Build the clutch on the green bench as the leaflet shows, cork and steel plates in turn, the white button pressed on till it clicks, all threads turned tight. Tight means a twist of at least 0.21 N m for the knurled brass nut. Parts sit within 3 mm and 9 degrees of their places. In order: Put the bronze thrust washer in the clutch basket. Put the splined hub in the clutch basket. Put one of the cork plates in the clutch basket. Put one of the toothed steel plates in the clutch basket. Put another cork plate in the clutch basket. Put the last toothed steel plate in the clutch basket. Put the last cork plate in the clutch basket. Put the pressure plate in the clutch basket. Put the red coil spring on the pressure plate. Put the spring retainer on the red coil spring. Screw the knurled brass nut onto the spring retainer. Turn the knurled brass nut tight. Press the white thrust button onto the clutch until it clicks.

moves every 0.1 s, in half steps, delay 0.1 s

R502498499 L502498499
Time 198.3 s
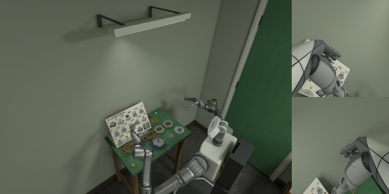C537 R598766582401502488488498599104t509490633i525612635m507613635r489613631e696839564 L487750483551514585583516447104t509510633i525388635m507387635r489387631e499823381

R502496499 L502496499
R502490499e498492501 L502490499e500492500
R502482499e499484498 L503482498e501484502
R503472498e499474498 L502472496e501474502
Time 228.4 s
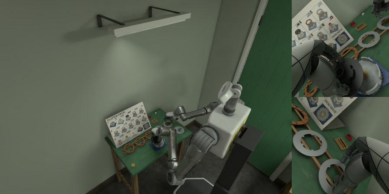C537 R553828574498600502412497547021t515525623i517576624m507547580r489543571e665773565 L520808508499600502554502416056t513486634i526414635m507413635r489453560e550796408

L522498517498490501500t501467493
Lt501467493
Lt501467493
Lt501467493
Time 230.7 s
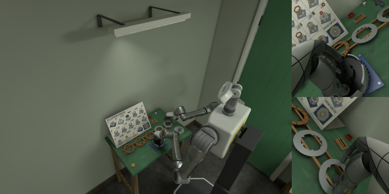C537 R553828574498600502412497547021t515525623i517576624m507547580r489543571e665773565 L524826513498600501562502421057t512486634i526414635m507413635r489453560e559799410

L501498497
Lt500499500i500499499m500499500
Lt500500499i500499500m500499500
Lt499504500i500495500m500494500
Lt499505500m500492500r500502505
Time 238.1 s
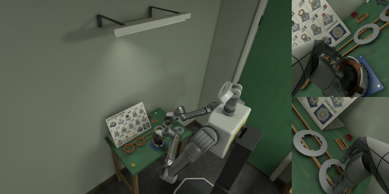C537 R553828574498600502412497547021t515525623i517576624m507547580r489543571e665773565 L526823514491600498565504425104t509510633i526390635m507388636r489453560e535790409

Li500499500r500501503
Lr500503507
Li499499500r500503507
Lr500502506
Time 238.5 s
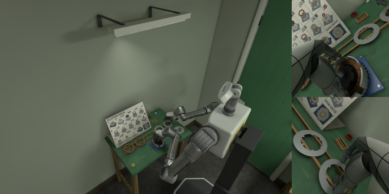C537 R553828574498600502412497547021t515525623i517576624m507547580r489543571e665773565 L526823514491600498565504425104t509510633i526389635m507388636r489455564e535790409

Lm500499500r500501504
Li500499500r500500503
hold
Rt499498503i500505504m500500504r500500501
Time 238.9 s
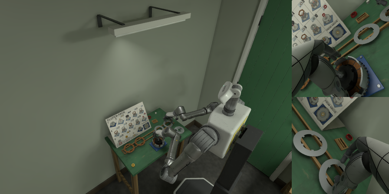C537 R553828574498600502412497547021t515525623i517576624m507547580r489543571e665773565 L526823514491600498565504425104t509510633i526388635m507387636r489457571e535790409

Rt497489509i501516510m499503521r500498514
Rt495476511i502527511m499525544r499511542
Rt495472507i505524506m500557547r498542556
Rt496478501i505514501m501553529r499568541
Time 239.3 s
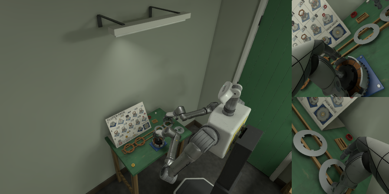C537 R553828574498600502412497547058t511507634i519601636m505560618r488546604e665773565 L526823514491600498565504425104t509510633i525389635m507387636r489456571e535790409

Ri505508499m501534508r501549517
Rt499495499m501517500r501523500
Rr501511498
R501502497m500505500 L501496497
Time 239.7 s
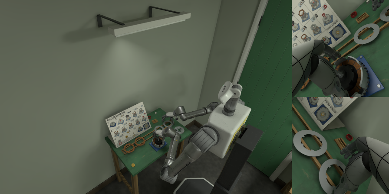C537 R553828574498600502412497547104t509490633i524613635m507610635r489606632e665773565 L526823514491600498565504425104t509510633i525389635m507387636r489456571e535790409

R502514499501500497500e491500501 L501478497
R500528500e489504497 L501454497
R500534500e490508492 L493426497
R499534498 L481414495
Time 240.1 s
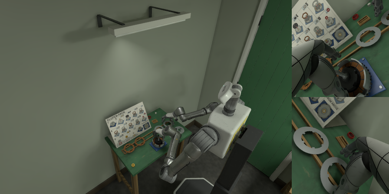C537 R553832574500600502412499547104t509490633i525613635m507613635r489613631e664773565 L526817513491600498566504425104t509510633i525389635m507387636r489456571e534790410

R502522499 L449438489500496500500
R502510499t501505501i500498501m500498500r500498500 L417476483499492498500
Rt501508501i500495501m500495500r500495500 L396500479499490498500e457472475
Rt502510501i500492501m500492500r500492500 L393508479502492499500e458472469
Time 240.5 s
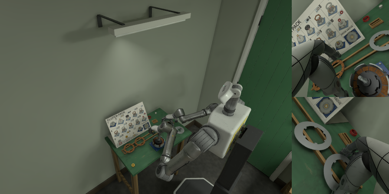C537 R553837574500600502411498547102t509493634i524611635m506611635r489612631e664775563 L513807511492600497568503427104t509510633i525389635m507387636r489456571e528786411

Rt502510500i500491500m500490500r500490500 L395518478503492501500e467474469
R501498497t500502501i500501500m500500501r500496500 L399526477502492499500
Rt500507502i500501501r500499500 L402534478502492499500
Rt500508502m500501500 L403540479503490501500
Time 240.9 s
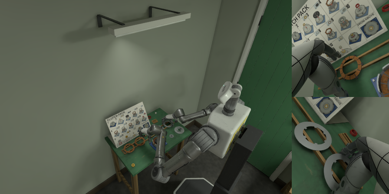C537 R553837574500600503412498547097t510495634i525607636m506608636r489606631e664775563 L491812507494600497572503431104t509510633i525389635m507387636r489456571e521781405

Rt500508501i500497500r500499500 L403544480501490502500
Rt500506501m500498500 L406544480501492502500
Rt500506501 L407542482501492502500
Rt500506501m500498500 L411540482503492501500
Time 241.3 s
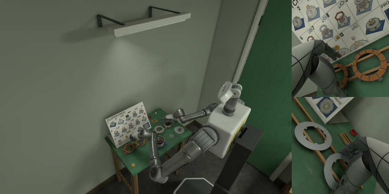C537 R553837574500600503412498547095t510497634i525607636m506609636r488607631e664775563 L471821503494600497576503436104t509510633i525389635m507387636r489456571e518778403

Rt500506501 L430532484503494501500e484488508
Rt500506501 L452524487
Rt500506501 L477510493501498502500
Rt500506501 L493502497
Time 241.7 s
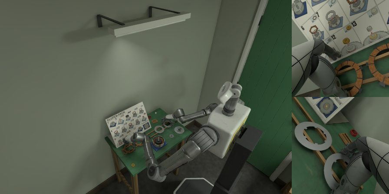C537 R553837574500600503412498547095t510496634i525607635m506609635r488607631e664775563 L457827500495600498579503438104t509510633i525389635m507387636r489456571e514776404

Rt499506501
Rt499506501r501497501
Rt499506501
Rt499506501r501498501
Rt499506501r500499500
Rt499506501
Rt499506501r500499500
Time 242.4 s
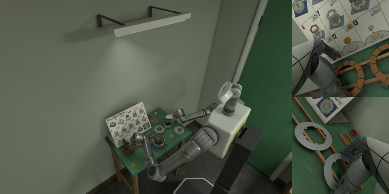C537 R553837574500600503412499547095t510496634i525607635m506608635r489607631e664775563 L457827500494600498579503439104t509510633i525389635m507387636r489456571e514776404

Rt499506501
Rt499506501r500498500
R502496499t499506500
R502488499t499506500
R502480499t499506501
R502474499t499506501i499498501r500497501
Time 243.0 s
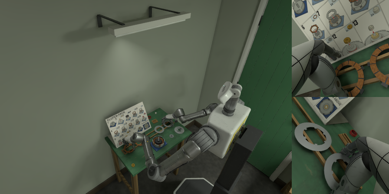C537 R553835574500600503412498547095t510497634i525607635m506608635r489607631e664775563 L457828500494600498579503439104t509510633i525389635m507387636r489456571e514776404

R502474499t499506501
R503484501t499506501r501498501
Rt499506501r501499500
R502498499t499506501
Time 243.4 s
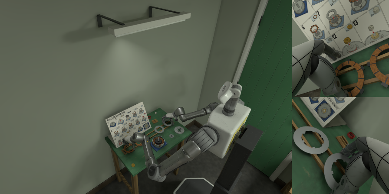C537 R553832574500600503412498547096t510496634i524607636m506608635r489607631e664773565 L457827500494600498579503439104t509510633i525389635m507387636r489456571e514776404

Rt499506501r500499500
Rt499506501
Rt499506501
Rt499506501i500498501 L503498501
Rt499506501
Rt499506501i500497501 L503496501
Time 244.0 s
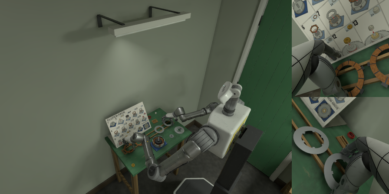C537 R553832574500600503412498547096t510496634i524608636m506609635r489607631e664773565 L457828500494600498579503439104t509510633i525389635m507387636r489456571e514776404

Rt499506500
Rt499506500m500499500
Rt499506500
R502486499t499506501
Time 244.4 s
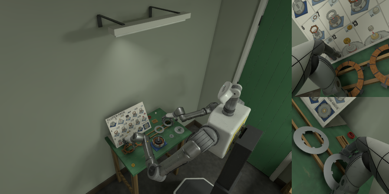C537 R553832574500600503412498547096t510496634i525608636m506609635r489607631e664773565 L457827501494600498579503439104t509510633i525389635m507387636r489456571e514776404

R502464499t499506501
R499436494t499506501
R496412486t499506501e487470529
R486410466t499506501e473474526
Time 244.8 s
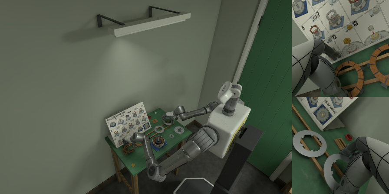C537 R553825573499600503412498547096t510496634i525608636m506609635r489607631e665771567 L457827501494600498579503439104t509510633i525389635m507387636r489456571e514776404

R472424440499502498500t499506501
R461452416t498506501
R455476403497502499500t498506501
R455492399t498506501
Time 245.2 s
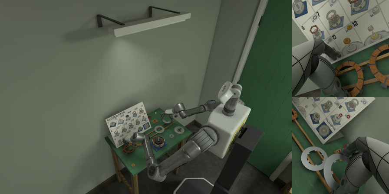C537 R548810563500600502412499548096t510496634i525608636m506609635r489607631e657770568 L457827501494600498579503439104t509510633i525389635m507387636r489456571e514776404

R456496398t498506500e427524458
R456498398499500498500t498506500e425520457
R456498398499502498500t498506500e423520451
R455498399497502499500t498506501e424520445
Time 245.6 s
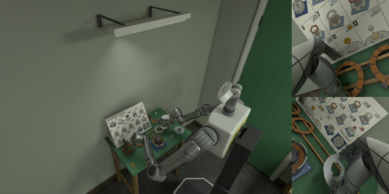C537 R538809542500600501412500548096t510496634i525608636m506609635r489607631e642775559 L457827501494600498579503439104t509510633i525389635m507387636r489456571e514776404

R455498399t498506501e428516443
R457498402t498506501e431512441
R460498405498502501500t498506501e435508439
R470512424t498506501e454506451
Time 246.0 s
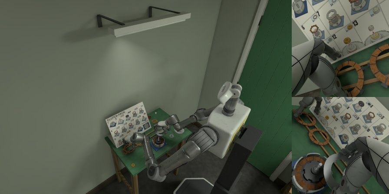C537 R529810523501600500413501549096t510496634i525608636m506609635r489607631e627779547 L457827501494600498579503439104t509510633i525389635m507387636r489456571e514776404

R483536457t498506501
R497552483t498506501
R502552496t498506500
R504536500t498506500
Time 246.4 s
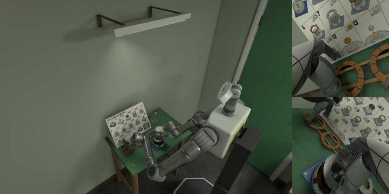C537 R523815510501600500413501550096t510496634i525608636m506609635r489607631e622781539 L457827500494600498579503439104t509510633i525389635m507387636r489456571e514776404

R503516501t498506500
R503502501500500500500t498506501
Rt498506501
Rt498506501
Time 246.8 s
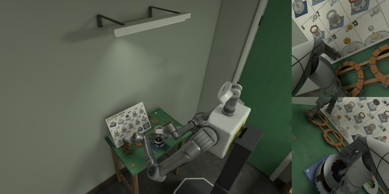C537 R523821510501600499413501550096t510496634i525608636m506609635r489607631e623783538 L457827501494600498579503439104t509510633i525389635m507387636r489456571e514776404

Rt498506501
Rt498506501
R504498502t498506501
Rt498506501i499498500
Rt498506500
Rt498506500
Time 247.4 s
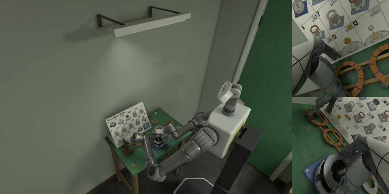C537 R523821510501600499413501550096t510496634i525608636m506609635r489607631e624782538 L457827501494600498579503439104t509510633i525389635m507387636r489456571e514776404

Rt498506501
Rt498505501i500498501m500498500
R504502500502500499500t498505501
R504506500503500498500t498504500m500499500
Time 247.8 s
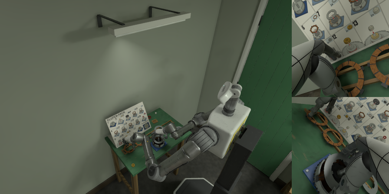C537 R523821510501600499413501550096t510497634i524608636m506609635r489607631e624782538 L457827501494600498579503439104t509510633i525389635m507387636r489456571e514776404

R503506498t499502500i500499500r500499500
Rt500500501i500500499m500501500r500501500
Rt500499500i500501500
Ri500502500m500502500r500502500
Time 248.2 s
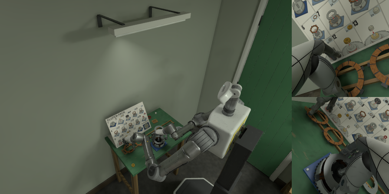C537 R524823510502600501413501550097t509495634i525608636m506609635r489607631e623783538 L457827501494600498579503439104t509510633i525389635m507387636r489456571e514776404

Rt500497499i500503499m500503500r500504500
R503498501t499495499r500505500
hold
Ri500504499
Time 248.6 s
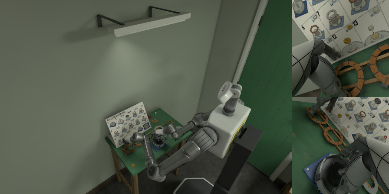C537 R524823510502600501413501550102t509492633i524608636m506612635r489612631e623783538 L457827501494600498579503439104t509510633i525389635m507387636r489456571e514776404

Rt500499500
hold
hold
R503474501 L503514498
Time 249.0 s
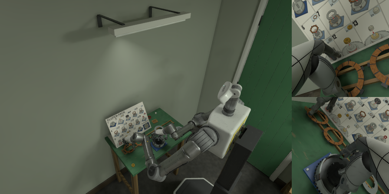C537 R524822510502600501413501550104t509490633i525611635m506612635r489613631e623783538 L457827501494600498579503439104t509510633i525389635m507387636r489456571e514776404

R504448502e485486514 L502530496
R507424512500504500500e482480520 L502536496498500501500
R513418529500508500500 L502532499
R523444561500514500500 L503522501
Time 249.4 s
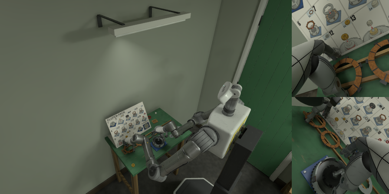C537 R524814511502600501414501551104t509490633i525612635m506612635r489613631e622781540 L457832500494600498579503439104t509510633i525389635m507387636r489456571e516777405

R535480591502522499500 L503510501t501496501i501500500m500502500
R541504606503526501500e546500537 Lt501493501i500504500m500505500
R541512606503526501500e548498536 Lt501491501i500507500m500508500
R539520605501526502500e549498531 L502498499t500500501i500498499m500510500
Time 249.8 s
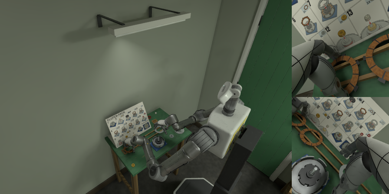C537 R530807527501600501422500562104t509490633i525612635m506612635r489613631e628780547 L456836500494600497579503439101t509507634i526390636m507389635r489456571e517778406

R538524604501526502500e546500526 Lt500496501i500498499m500501500
R539530603503526501500e545500524 Lt500490502i499499500m500501500r500500498
R538530596503526501500e540500520 Lt501486502i499503501r500500497
R531526577503520501500 Lt500489502m500505501r500500497
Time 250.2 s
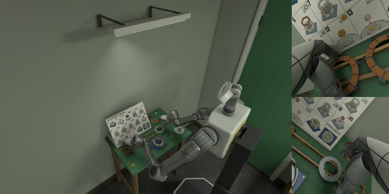C537 R536811546501600501433500574104t509490633i525612635m506612635r489613631e638780553 L456836500494600497579503439101t509508633i526390635m507391635r489456571e517778405

R522518555503514501500 Lt500492501i500504502m500508501r500500497
R512508528 Lt499493501i500505502r500500497
Lt499492501r500500497
Lt499491501i500504501r500499497
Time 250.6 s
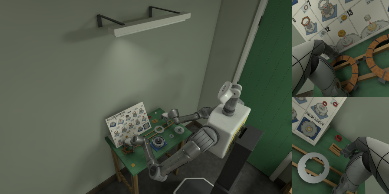C537 R542816561501600502443499582104t509490633i525612635m506612635r489613631e643780554 L456836500494600497579503439099t510505634i526390635m507390635r489456567e517778405

Lt499491501r500499497
Lt500490501m500506500r500499497
L503496498t500490501i499502500r500499497
L504476500t500489502m500505500
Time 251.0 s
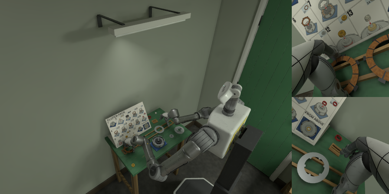C537 R542817561501600503443498582104t509490633i525612635m506612635r489613631e643780554 L456836500494600498579503439098t509506633i526391636m507391636r489455562e517778405

L504448500t500489502r500499499
L505416501t500489502
L513398502t500489502i500499500
L540400508500504500500t500489502r500499500e477476493
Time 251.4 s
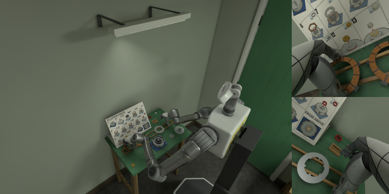C537 R542817561501600503443498582104t509490633i525612635m506612635r489613631e643780554 L457829500494600498579503439098t509506633i526392636m507391635r489454560e515776404

R503498501 L569420514500506500500t500489502e488488496
L595450517500508500500t499491502i500503501
L609478520499508498500t499491501m500507501
L615492523499508498500t499491501
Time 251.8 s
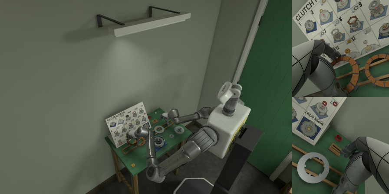C537 R542817561501600503443498582104t509490633i525612635m506612635r489613631e643780554 L469811502493600499577505436099t510505634i526390636m507390635r489453560e513774401

L617498522499510498500t499491501
L617500522499510498500t499491501
L617500522499510498500t499491501e531526523
L617500522499510498500t499491501i499502500e531524528
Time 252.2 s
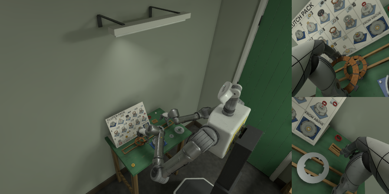C537 R542817562501600503443498582104t509490633i525612635m506612635r489613631e643780554 L492810507493600499573504431098t509505634i526391636m507390635r489453560e520781404

L616500521499510498500t499491501e535526530
L613500520500508500500t499490501m501506500e539526533
L603502519500508500500t499489502
L574522513t499489502i500499500
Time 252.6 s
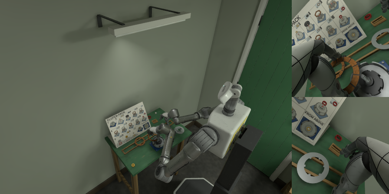C537 R542817562501600503443498582104t509490633i525612635m506612635r489613631e643780554 L516810511493600499568504427098t509506633i526392636m507391636r489453560e528786409

L540546508499504498500t499489502
L515554502t499489502
L503548498t499490502i499502501
L501528497t499491502m500507501
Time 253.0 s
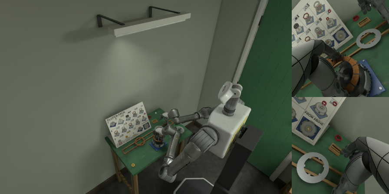C537 R542817562501600502443498582104t509490633i525612635m506612635r489613631e643780554 L526816514493600499566503425098t510505634i526390636m507390635r489453560e534790410

Lt499491501
Lt499491501
Lt499491501
Lt499491501
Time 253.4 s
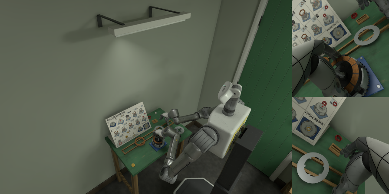C537 R542817562501600503443498582104t509490633i525612635m506612635r489613631e643780554 L526822513494600499566503425098t510505634i526390636m507390635r489453560e535790409

Lt499491501
R501498497 Lt499491501
Lt498491501
R501498497 Lt498491501
Lt498491501
Lt498491501i500502500
Lt498491501
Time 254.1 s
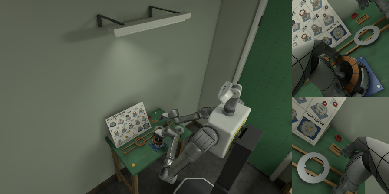C537 R542817561501600503443498582104t509490633i525612635m506612635r489613631e643780554 L526822513494600499566503425098t510505634i526390636m507390635r489453560e535790409

L501500497502500499500t498491501
L501504497507502496500t498491502i500502501
L500506496509504495500t499496501i500501501m500504501
Lt500500499i500501500m500501500
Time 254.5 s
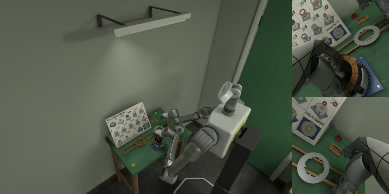C537 R542817561501600502443498582104t509490633i525612635m506612635r489613631e643780554 L526822513495600501565504424098t510505634i526390635m507390635r489453560e535790407

Lt500500499i499500500m500499500
Lt500501500i500499500
Li500496499m500498500
Li500496499
